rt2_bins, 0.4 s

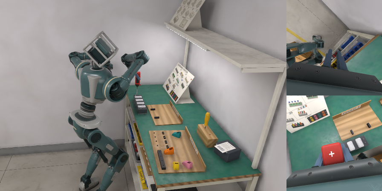R 446 10 249, 45 -37 -82, -63 -78 0, 42. L 318 329 181, 0 0 -100, 100 -3 0, 16. Base. Camera -826 -1495 997, 60 68 -42, 76 -64 5

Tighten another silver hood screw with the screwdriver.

0 145 160 124 128 128 228 181 128 128 128 128 128 128 218 128 128 128
